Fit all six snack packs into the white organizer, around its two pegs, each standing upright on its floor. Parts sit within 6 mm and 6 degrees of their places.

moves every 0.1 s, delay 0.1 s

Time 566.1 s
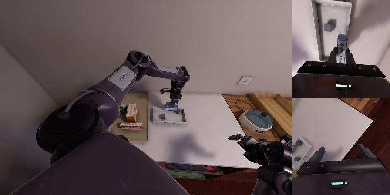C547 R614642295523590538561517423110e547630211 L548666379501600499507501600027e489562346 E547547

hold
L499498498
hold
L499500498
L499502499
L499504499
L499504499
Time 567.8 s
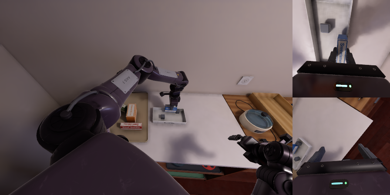C547 R614642295523590538561517423110e547630211 L547674380501600500507500600027e491566345 E547547

L500504498
L500504499
L500504499
L500504499
L499504499
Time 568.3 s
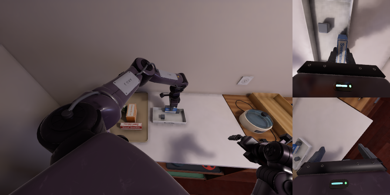C547 R614642295523590538561517423110e547630211 L548677380501600500507500600027e493568344 E547547

L499504498
L500504498
L500504498
L500499498
hold
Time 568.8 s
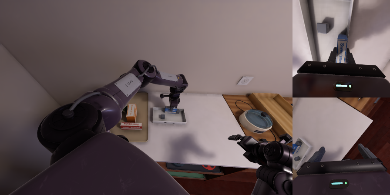C547 R614642295523590538561517423110e548630212 L548678380500600500507500600027e494570344 E547547

hold
hold
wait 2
L499499499500500500511
hold
hold
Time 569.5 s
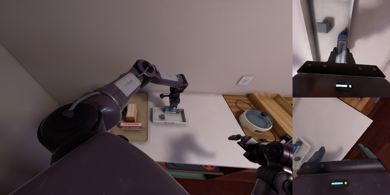C547 R614642295523590538561517423110e547630211 L548678380500600500507500600027e494570344 E547547

hold
hold
hold
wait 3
L499498498
L499497497
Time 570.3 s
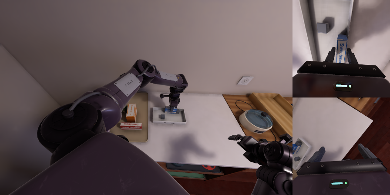C547 R614642295523590538561517423110e547630211 L548678380500600500507500600038e494570344 E547547

L499497497
L499498497
hold
hold
L499493498
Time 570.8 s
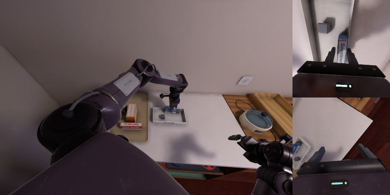C547 R614642295523590538561517423110e547630211 L548678379500600500507500600038e493569344 E547547

L499485498
L499474498
L497466497500500500512
L484468490
L469475482
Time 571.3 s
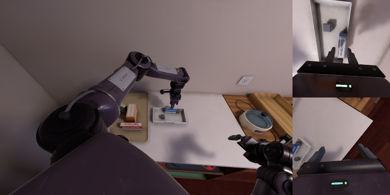C547 R614642295523590538561517423110e547630211 L547666379501600500507500600038e488563346 E547547

L459484477500499501500e456485510
L455491475e456490505
L455495474e456494502
L455495474
L456495474500499500500
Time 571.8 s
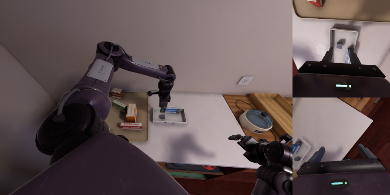C547 R614642295523590538561517423110e548630211 L524659366500600500506500600050e463555351 E547547

L455496474
L455495474
L455495474499499501500
L456495475
L458496476
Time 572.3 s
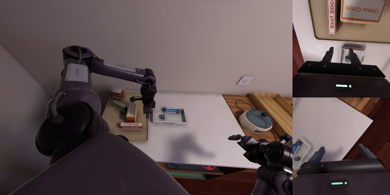C547 R614642295523590538561517423110e548630211 L499657353500600500504500600050e436556345 E547547

L463497478
L471499482500499500500
L483504490
L494508496
L499506498
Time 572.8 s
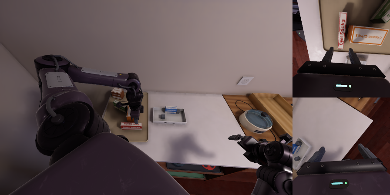C547 R614642295523590538561517423110e548630212 L484658345500600500503500600050e418560334 E547547

hold
hold
hold
L499505498
L500512498
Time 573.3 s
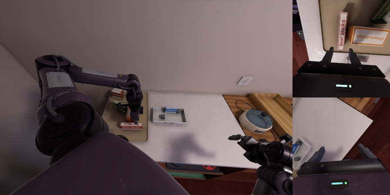C547 R614642295523590538561517423110e548630212 L484659345500600500503500600050e417560334 E547547

L501522499
L500530498
L500531498500499500500
L500528498
L499521498
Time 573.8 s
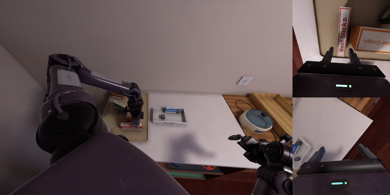C547 R614642295523590538561517423110e548630211 L484674344500600500502500600050e423561338 E547547

L500512498
L500505499
hold
hold
L500499498500500500470
hold
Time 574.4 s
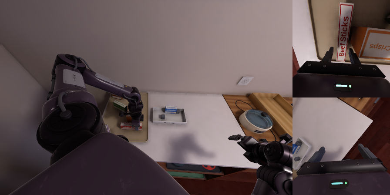C547 R614642295523590538561517423110e548630211 L484679344500600500502500600050e426562340 E547547

hold
hold
hold
hold
hold
L500499499501500500492
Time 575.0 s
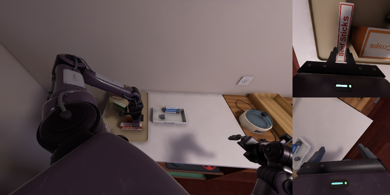C547 R614642295523590538561517423110e548630211 L484679344500600500502500600027e426562340 E547547

hold
L500499499500500500500
hold
hold
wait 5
L500494499
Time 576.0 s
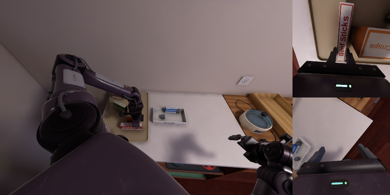C547 R614642295523590538561517423110e548630211 L484679344500600500502500600027e427562340 E547547

L500486499
L500474499
L500464499
L500456498
L503453499
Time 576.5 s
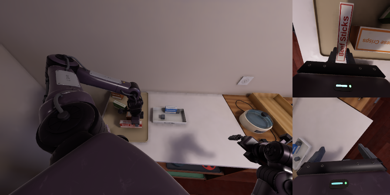C547 R614642295523590538561517423110e548630211 L484669344500600500502500600027e421560337 E547547

L515458501
L528468504
L541484506500501501500
L548498507
L550503507
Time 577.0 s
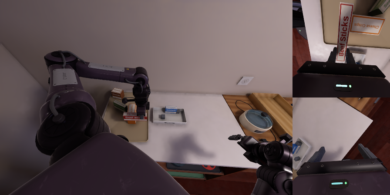C547 R614642295523590538561517423110e549630212 L496650346500600500503500600027e427558341 E547547

L550503506
L549503506501501499500
L549503506
L550503507
L550503507500501500500
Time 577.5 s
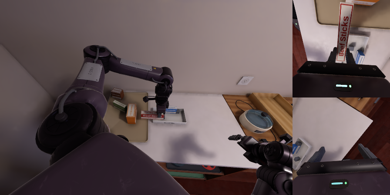C547 R614642295523590538561517423110e548630211 L523653351500600500504500600027e454558350 E547547

L549504507e553501499
L549504507e554500495
L547507507501501500500
L541512505
L524520502
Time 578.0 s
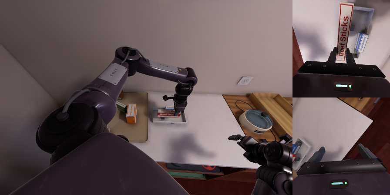C547 R614642295523590538561517423110e547630211 L550656355499600500505500600027e482559348 E547547

L508525500
L499522500
L497514499
L498506499
hold
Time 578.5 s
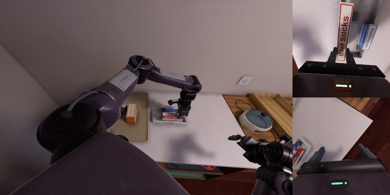C547 R614642295523590538561517423110e547630211 L557668356500600500506500600027e491566345 E547547

hold
hold
L499498499
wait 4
L499500499
L499502499
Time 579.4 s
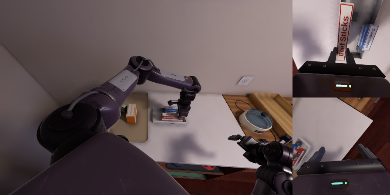C547 R614642295523590538561517423110e547630211 L557668356500600500506500600027e491566345 E547547

L499503499
L499503499
L499504499
L499504499
L499504499
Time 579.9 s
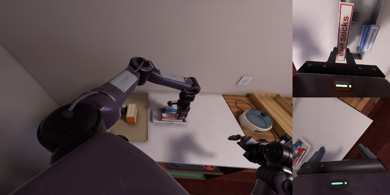C547 R614642295523590538561517423110e547630211 L556670356500600500506500600027e491567345 E547547

L499504498
L499504498
L500504498
L500504498
L499504499
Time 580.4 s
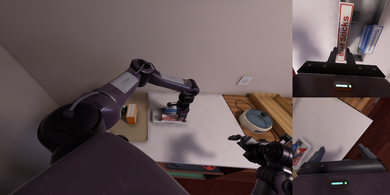C547 R614642295523590538561517423110e547630211 L556674356500600500506500600027e492569344 E547547

L499504499
L499504498
L499504498
L499504499
L500504499
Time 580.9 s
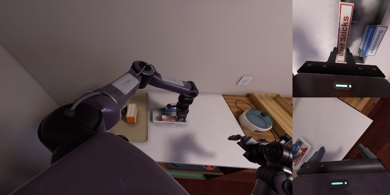C547 R614642295523590538561517423110e547630211 L556677356500600500506500600027e492571344 E547547

L500504498
L499504498
L499504498
L499498499
hold
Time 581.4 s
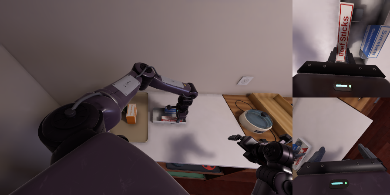C547 R614642295523590538561517423110e547630211 L556679356500600500506500600027e493572343 E547547

L500499499
hold
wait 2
L500499498500500500511
hold
hold
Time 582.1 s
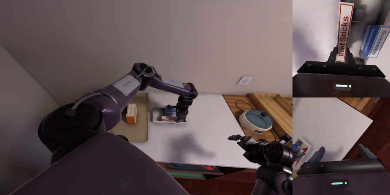C547 R614642295523590538561517423110e547630211 L556679356500600500506500600027e493572343 E547547

hold
L499499499
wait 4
L499499499
hold
L499499499
hold
hold
L499493499
L499485499
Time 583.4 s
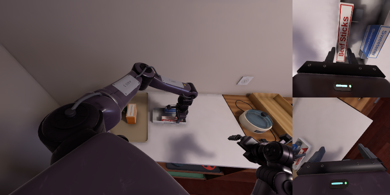C547 R614642295523590538561517423110e547630211 L556679356500600500506500600038e493572343 E547547

L499474498
L495466498500500500540
L484463496500504500540
L469467494500507500540
L457480493500510500540
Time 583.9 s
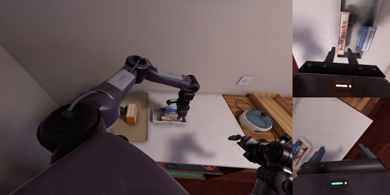C547 R613642295523590538561517423110e547630211 L553665356500600500508500600039e486565347 E547547

L451492492500512500526e459490508
L449498491500512501500
L450499490499512501500
L449500491499513500500
L449500491500513500500
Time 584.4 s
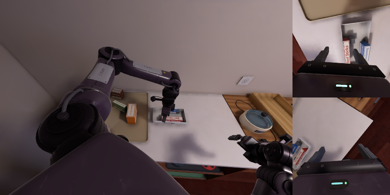C547 R614642295523590538561517423110e548630211 L528659352500600500529500596080e460559351 E547547

L449500490500512501500
L449500490500512501500
L449499491500512500500
L449499491500512500500
L449500491500512500500
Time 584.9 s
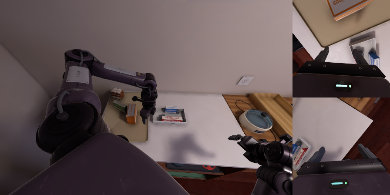C547 R614642295523590538561517423110e548630211 L499659347500600500551500586080e432559344 E547547

L449500490500512500500
L450500490500512501500
L450499491500513501500
L450499491500513500500e463500454
L449500491500512500500e467501451
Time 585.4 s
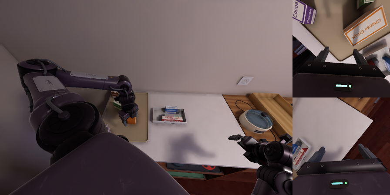C547 R614642295523590538561517423110e548630212 L472660343500600500570500571080e407559324 E547547

L449500491500512500500e474497452
L449500490500513501500e479492455
L450499491500513501500e484492456
L453500492500512500500e488492459
L459501493500510500500
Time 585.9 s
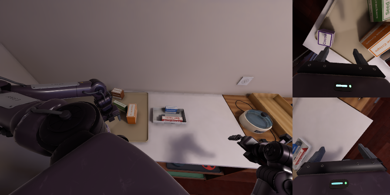C547 R615642295523590538561517423110e548630212 L444660339500600500585500553080e393557297 E547547

L467503493500508500500
L480506495500505500500
L491507498
L497504499
hold
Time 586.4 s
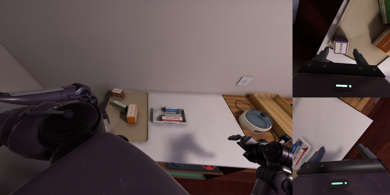C547 R615643295523590538561517423110e549630212 L429663337500600500591500542080e391554287 E547547

L500499498
hold
hold
hold
hold
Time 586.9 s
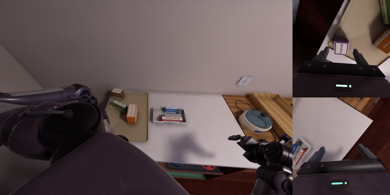C547 R615643295523590538561517423110e548630212 L429664337500600500591500542080e391554287 E547547

hold
L501500499
hold
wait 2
L500503499
L499508500
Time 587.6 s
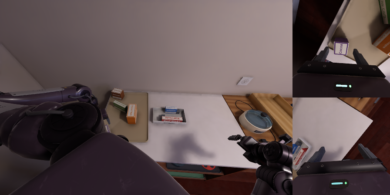C547 R615643295523590538561517423110e548630212 L429664337500600500591500542080e391554287 E547547

L499515501e501508508
L499521501501501500500
L500522500
L500519499
L500514499
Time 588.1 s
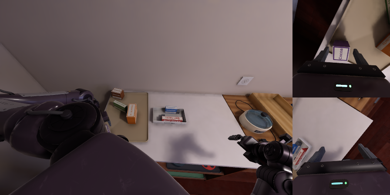C547 R615642295523590538561517423110e549630212 L429673337500600500591500541080e392557292 E547547

L500509499
hold
L500500499
hold
L500499498500500500470
hold
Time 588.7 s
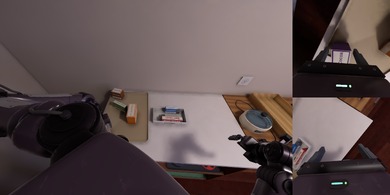C547 R615642295523590538561517423110e548630212 L428677338500600500591500541080e392558295 E547547

L500499499
hold
hold
hold
hold
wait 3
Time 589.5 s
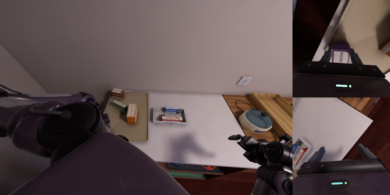C547 R615642295523590538561517423110e549630212 L428677338500600500591500541057e392558295 E547547

L500493499
L500486499e497498493
L501475498e497496487
L503464499e498491485
L509456501500501500500e499490491
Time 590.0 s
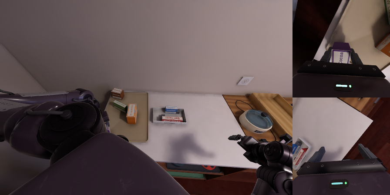C547 R615642295523590538561517423110e549630212 L429669338500600500591500541057e391557291 E547547

L517455503500502500500e500493497
L527460507499504501500
L536469512499506500500e508491533
L544481514500507500500e513488545
L549491514500507500500e518496551
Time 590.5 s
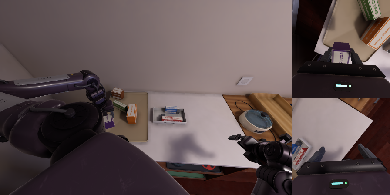C547 R615642295523590538561517423110e549630212 L443649343500600500594500534057e392552294 E547547

L550497514500508500500e522508552
L549499513500508499500e525514548
L549499514500507499500
L549499514501507500500
L549499514501508500500
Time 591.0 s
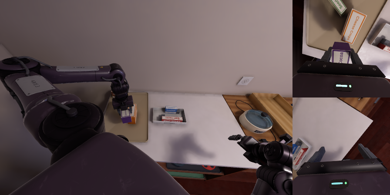C547 R614642295523590538561517423110e548630211 L470648351500600500598500521057e404555320 E547547

L550499514500508500500
L549499514500508500500
L549499514501508499500
L549500514501507499500e547506527
L548501514500507500500
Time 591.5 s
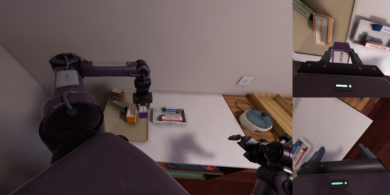C547 R614642295523590538561517423110e548630211 L497648359500600500600500505057e426561340 E547547

L547506514500507500500e549504519
L544512512500507500500e546502514
L533518509501505499500e537504509
L520521505501503499500e526506505
L508519501
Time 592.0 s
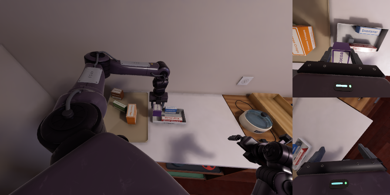C547 R614643295523590538561517423110e547630211 L519656366500600500600500494056e450563349 E547547

L502512500
hold
L499500498
hold
hold
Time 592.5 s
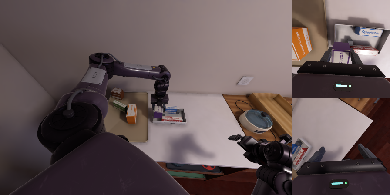C547 R614642295523590538561517423110e548630211 L521660367500600500600500493057e454565350 E547547

hold
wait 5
L499500498
L499502499
L499504499
L499503498
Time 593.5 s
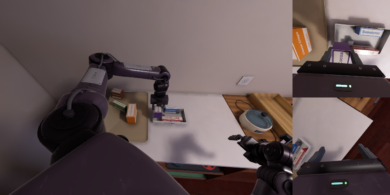C547 R614642295523590538561517423110e548630211 L520661367500600500600500493057e453565350 E547547

L500503498
L500503499
L500504499
L500504499
L500504498
